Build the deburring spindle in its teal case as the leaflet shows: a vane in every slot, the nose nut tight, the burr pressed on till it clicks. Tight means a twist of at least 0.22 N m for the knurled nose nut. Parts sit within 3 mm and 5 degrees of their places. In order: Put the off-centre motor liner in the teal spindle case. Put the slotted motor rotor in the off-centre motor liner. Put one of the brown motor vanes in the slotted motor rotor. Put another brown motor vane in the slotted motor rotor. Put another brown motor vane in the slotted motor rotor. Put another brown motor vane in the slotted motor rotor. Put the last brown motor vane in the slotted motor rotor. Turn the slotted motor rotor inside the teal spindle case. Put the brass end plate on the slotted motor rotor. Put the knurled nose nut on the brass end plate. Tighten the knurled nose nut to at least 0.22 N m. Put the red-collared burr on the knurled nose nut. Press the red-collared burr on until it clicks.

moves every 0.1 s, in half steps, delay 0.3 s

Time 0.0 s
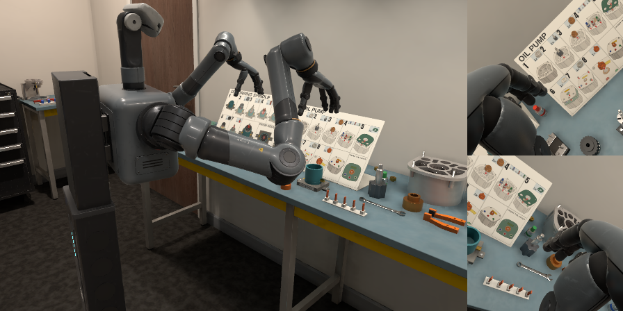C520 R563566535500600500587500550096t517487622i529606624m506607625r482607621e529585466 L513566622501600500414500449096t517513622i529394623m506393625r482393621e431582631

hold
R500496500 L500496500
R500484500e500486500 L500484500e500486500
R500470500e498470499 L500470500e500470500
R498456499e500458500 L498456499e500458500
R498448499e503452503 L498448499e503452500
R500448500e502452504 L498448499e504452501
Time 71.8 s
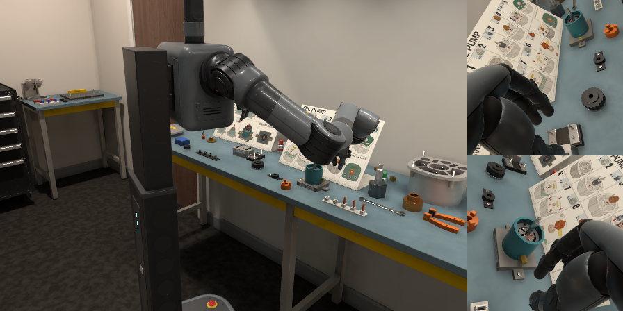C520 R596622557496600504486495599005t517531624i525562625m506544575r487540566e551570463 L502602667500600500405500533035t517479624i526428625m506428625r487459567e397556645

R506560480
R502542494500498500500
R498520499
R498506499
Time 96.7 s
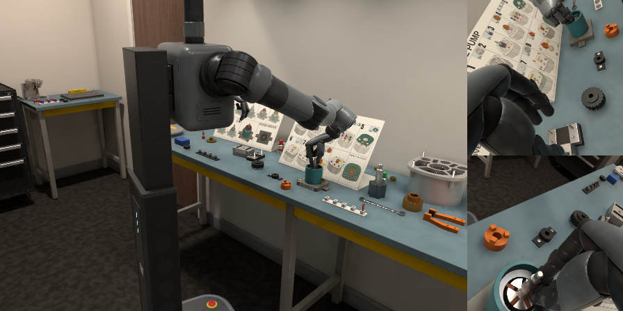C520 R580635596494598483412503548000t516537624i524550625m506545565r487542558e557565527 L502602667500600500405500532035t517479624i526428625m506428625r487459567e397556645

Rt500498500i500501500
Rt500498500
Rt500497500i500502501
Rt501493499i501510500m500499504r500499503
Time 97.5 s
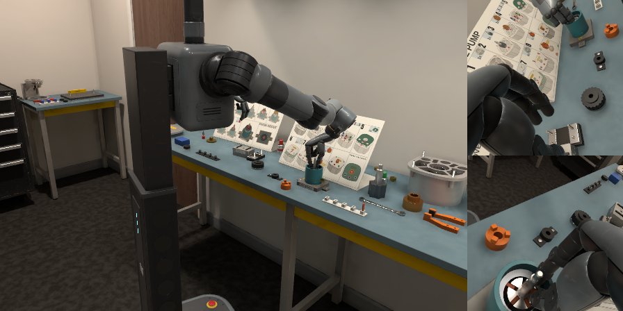C520 R580635596495598482412504547001t516532624i524555626m506544566r487542558e557565527 L502602667500600500405500532035t517479624i526428625m506428625r487459567e397556645

Rt500501500i501507501
R497492500i501508501m500500501
R497478501i501508502r500500501
R497458501
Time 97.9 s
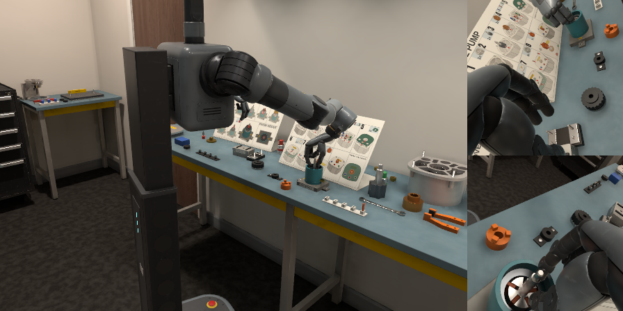C520 R580635596495598482412504547004t517531624i525559623m506544574r487540565e557565527 L502602667500600500405500533035t517479624i526428625m506428625r487459567e397556645

R498440499i500501501
R509440480502504501500i500496500
R522456454504510501500
R535476425504518501500i500497500
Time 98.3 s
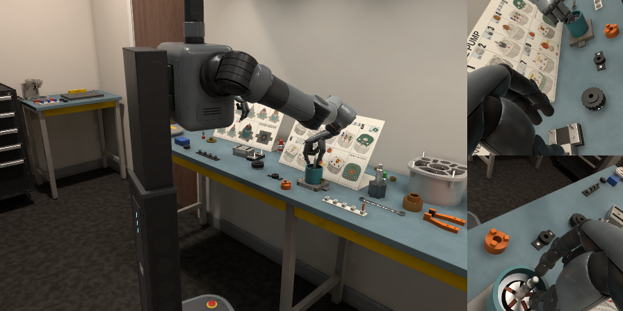C520 R580630596495598482412504547008t517531624i525566625m506544575r487540567e558564525 L502602667500600500405500532035t517479624i526428625m506428625r487459567e397556645

R547492401506528502500i500498500e514510385
R552498387509534501500e504508371
R553500386512538501500
R553500386511542498500
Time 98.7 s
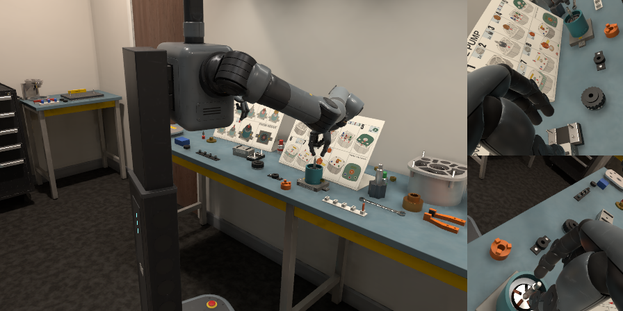C520 R584620588494599485416503554006t517531624i525563625m506544575r487540567e563565511 L502602667500600500405500532035t517479624i526428625m506428625r487459567e397556645

R553502386511544498500
R552506387511544498500
R550514389509542497500
R548528399508536496500e465494427
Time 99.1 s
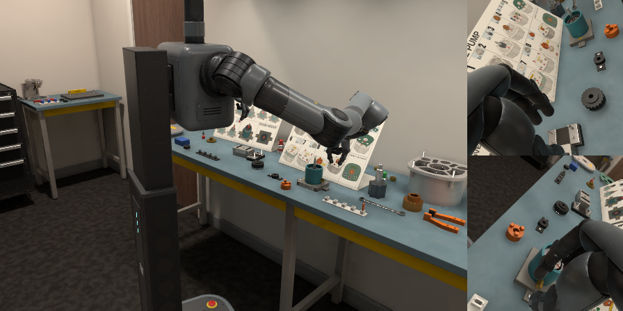C520 R596620564492600495434499575005t517531624i525562625m506544575r487540567e562567484 L502602667500600500405500533035t517479624i526428625m506428625r487459567e397556645

R542544412507532497500
R530558436505524496500
R517566461504518498500
R510558482502510497500
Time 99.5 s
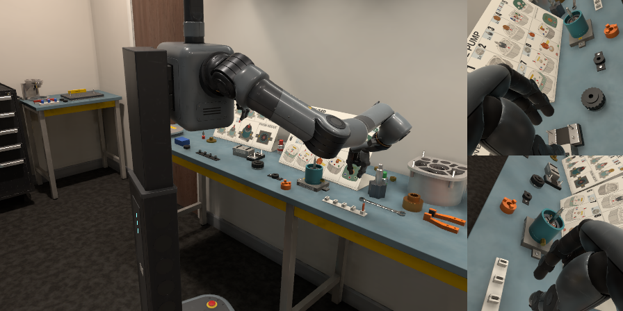C520 R607623540495600505460494591005t517531624i525561625m506544575r487540567e554566464 L502602667500600500405500533035t517479624i526428625m506428625r487459567e397556645

R503544495
R500526500
R498510499500500500500
hold
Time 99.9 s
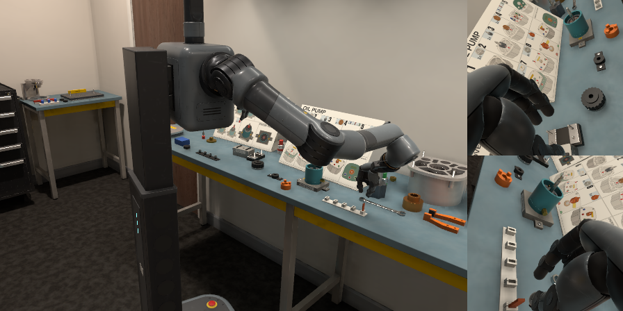C520 R612636531497600509473491596005t517531624i525561625m506544575r487540567e550570460 L502602667500600500405500532035t517479624i526428625m506428625r487459567e397556645

hold
R500502500
R500512500
R498524499
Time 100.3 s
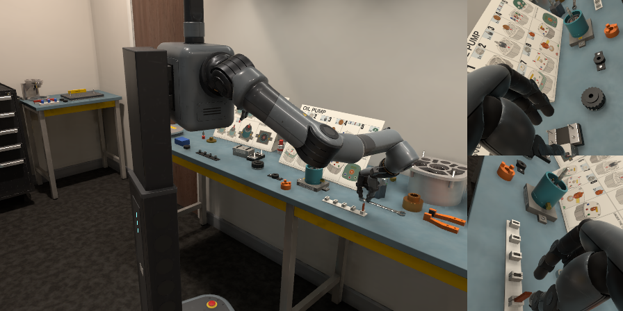C520 R612639530498600508473491596005t517531624i525561625m506544575r487540567e549571461 L502602667500600500405500532035t517479624i526428625m506428625r487459567e397556645

R498530499499502502500
R500528500
R500516500498500499500
hold
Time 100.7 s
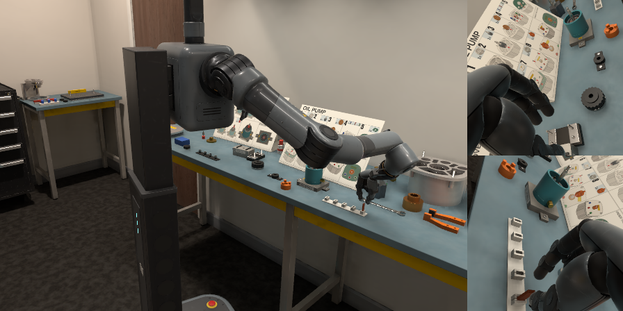C520 R612642530498600508473491596005t517531624i525561625m506544575r487540567e549572462 L502602667500600500405500532035t517479624i526428625m506428625r487459567e397556645

hold
R500500500t500504500i500497500
Rt500506500i499495500
Rt500506500i499494500
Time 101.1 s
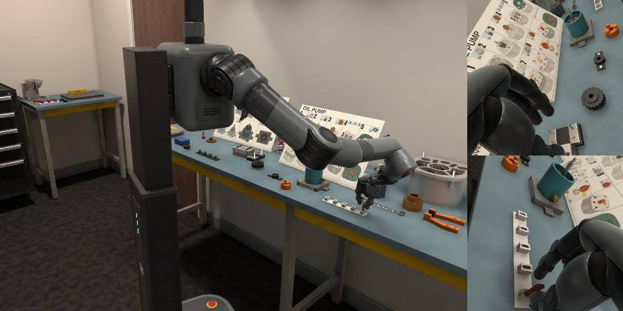C520 R612646530498600508474492596005t517531624i525561625m506544575r487540567e549573463 L502602667500600500405500532035t517479624i526428625m506428625r487459567e397556645

Rt500506500i499494500
Rt500506500i499494500
Rt500503499
Rt501505498i500494497m500500499r500500499
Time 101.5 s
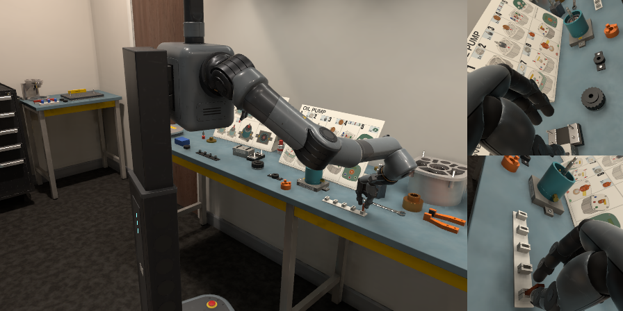C520 R612646530498600507474492596000t517536624i524557625m506544575r487540567e549573463 L502602667500600500405500532035t517479624i526428625m506428625r487459567e397556645

Rt501506497i499492496m500500497r500500497
R500498500i499494497
R500486500t501509498i499492498m500500497r500500497
R498472499t502508498m500500497r500500497
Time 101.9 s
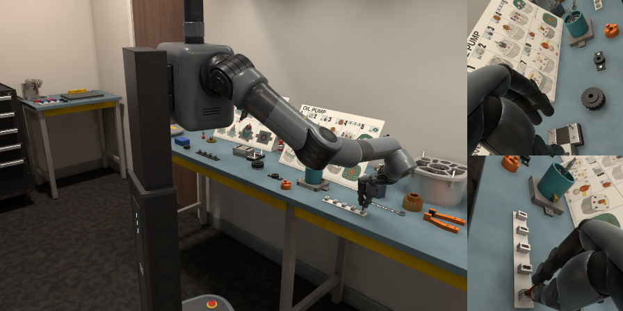C520 R612646530498600507474492596000t516538624i524553626m506544574r487540567e549573463 L502602667500600500405500532035t517479624i526428625m506428625r487459567e397556645

R498466499i499492497m500500497r500500497
R500468500
R500478500m500500497r500500497
hold
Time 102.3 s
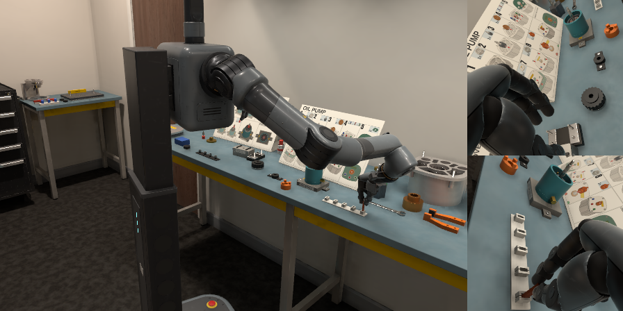C520 R612643530498600507474492596000t516540624i524553626m506544570r487540563e549572462 L502602667500600500405500532035t517479624i526428625m506428625r487459567e397556645

hold
Rm500501498r500501499
R500498500
R500486500502502501500
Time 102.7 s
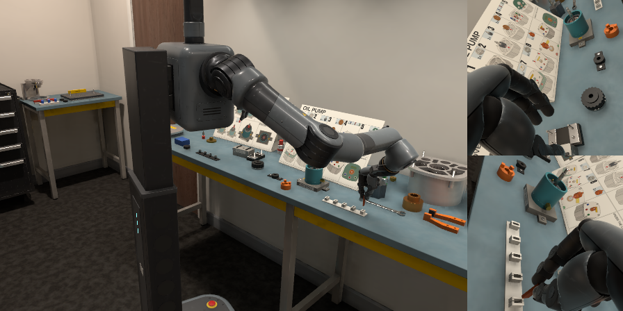C520 R611638530498600507474492596000t516540623i524553625m506544567r487540559e549571460 L502602667500600500405500532035t517479624i526428625m506428625r487459567e397556645

R498472503503506500500e497484483
R491452513503514500500
R480438525504520498500
R468438543505528496500
R458446561505534496500
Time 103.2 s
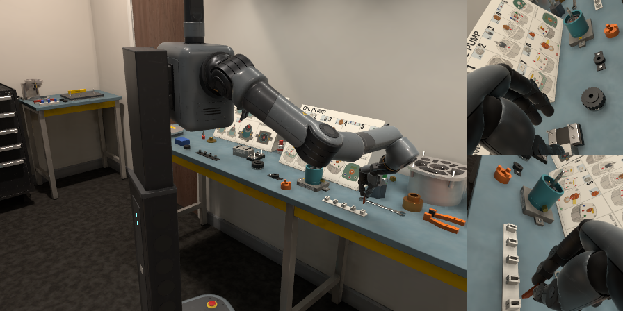C520 R611635530498600509476491597000t516540623i524553625m506545565r487541558e549569459 L502602667500600500405500532035t517479624i526428625m506428625r487459567e397556645

R446460577508542496500
R439472587509548494500
R437484590509546494500
R438490589508544491500
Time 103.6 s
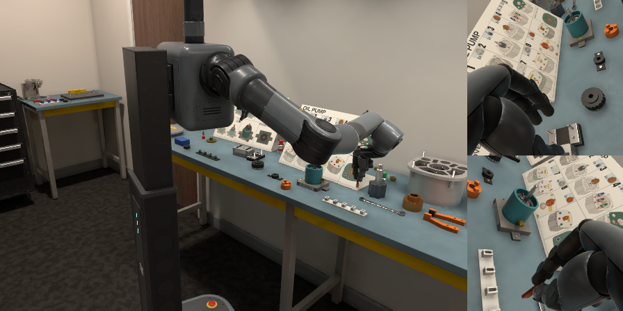C520 R606623539503599511495489599000t516540623i524553625m506545565r487541558e545565451 L502602667500600500405500532035t517479624i526428625m506428625r487459567e397555645

R441496588507546490500
R442498591507548490500
R441500595505550489500t503507498i499491497r500501500
R437502600502548490500
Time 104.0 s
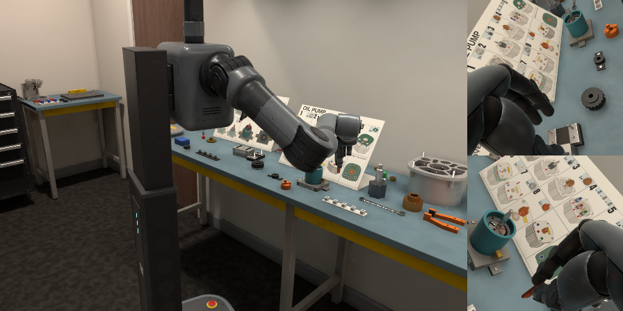C520 R593619558512598514527483595000t516540623i524553625m506545565r487541558e539572450 L502602667500600500405500532035t517479624i526428625m506428625r487459567e397555645

R439508599501542491500
R457520582501530491500
R478534560500520493500
R496538534500510497500e493510534
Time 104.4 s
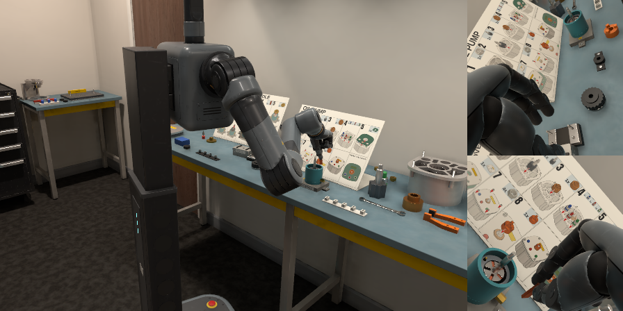C520 R580618578523597512557477579000t516540624i524553625m506545565r487542558e527595470 L502602667500600500405500532035t517479624i526428625m506428625r487459567e397555645

R505532513
R508518503
hold
hold
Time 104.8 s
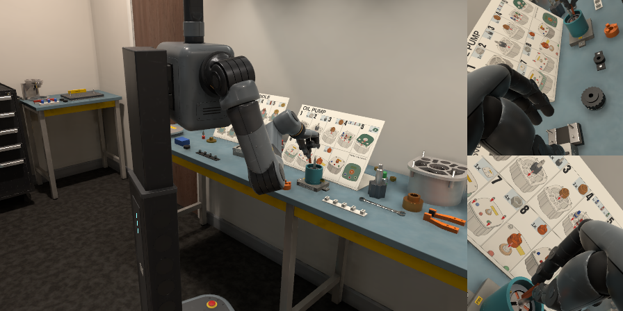C520 R574624591529595508568474569000t516539624i524553625m506545565r487542558e521602486 L502602667500600500405500532035t517479624i526428625m506428625r487459567e397555645

hold
R500502497
R501508498
R501512498
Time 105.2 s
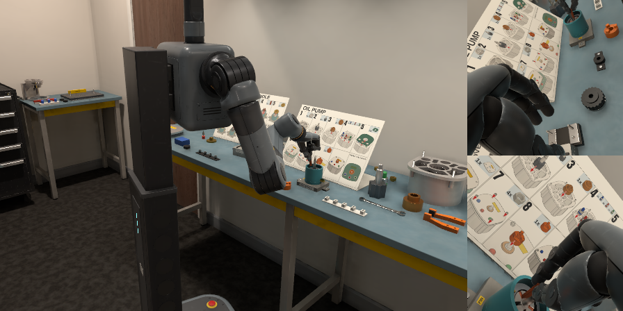C520 R575626592529595508568474569000t516539624i524553625m506545565r487542558e521602486 L502602667500600500405500532035t517479624i526428625m506428625r487459567e397555645

R501512498498500499500
R503510500
R503510500
R503510500501500498500
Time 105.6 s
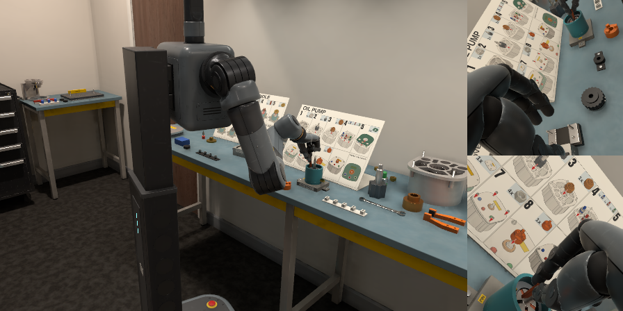C520 R575628592529595508568474569000t516539624i524553625m506545565r487542558e521602486 L502602667500600500405500532035t517479624i526428625m506428625r487459567e397555645

R502510497
R498506499
R498506499
R500508500
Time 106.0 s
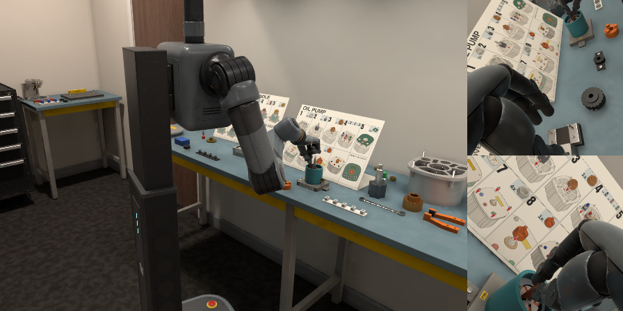C520 R576630591530595508567473569000t516539624i524553625m506545565r487542558e521602485 L502602667500600500405500532035t517479624i526428625m506428625r487459567e397555645

R502500501
R500500500t504507498
hold
hold
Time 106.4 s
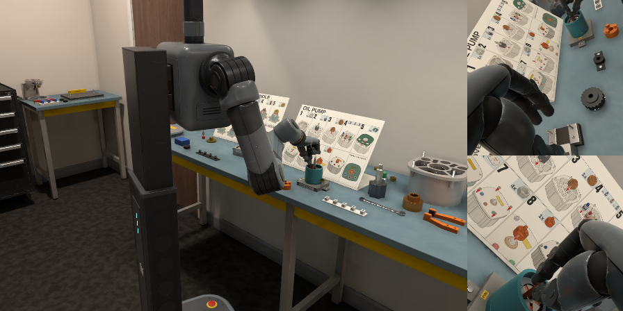C520 R576630591530595508567473569000t516540624i524553625m506545565r487542558e520602485 L502602667500600500405500532035t517479624i526428625m506428625r487459567e397555645

hold
hold
R500494500
R500488500
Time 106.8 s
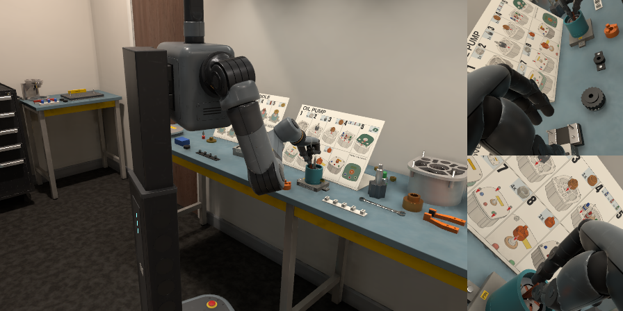C520 R576630591530595508567473569000t517539624i524553625m506545565r487542558e520602485 L502602667500600500405500532035t517479624i526428625m506428625r487459567e397555645

R500482500
R498482499
R497488500
hold
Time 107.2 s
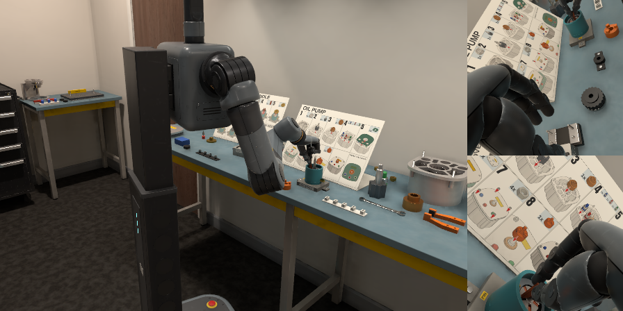C520 R576629591530595508567473569000t517539624i524553625m506545565r487542558e520602485 L502602667500600500405500532035t517479624i526428625m506428625r487459567e397555645

hold
hold
R501502498499500502500
R503506500498496503500
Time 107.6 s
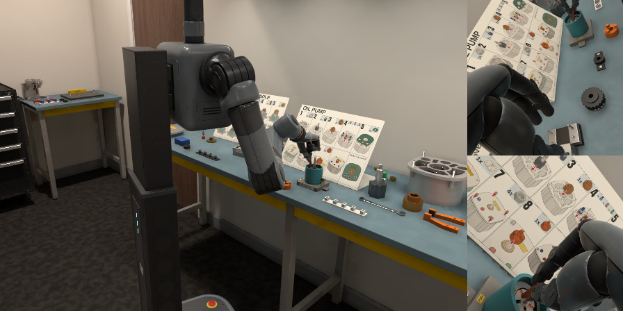C520 R575627592530595508567473569000t517539624i524553625m506545565r487542558e521602486 L502602667500600500405500532035t517479624i526428625m506428625r487459567e397555645

R504510498498492503500
R504512498498492503500
R503510500
R503510500499498502500
R501508498
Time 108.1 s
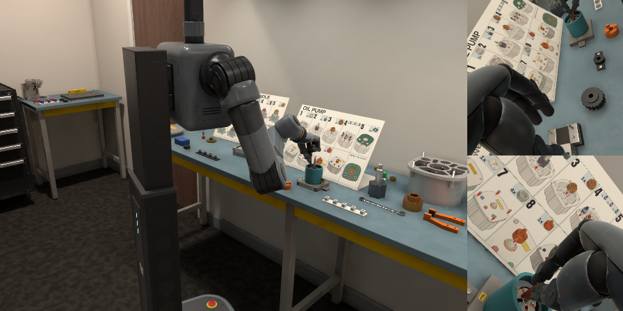C520 R576628591528596507566475571000t517539624i524553625m506545565r487542558e522602485 L502602667500600500405500532035t517479624i526428625m506428625r487459567e397555645

R498506499
hold
R500504500
R503506500
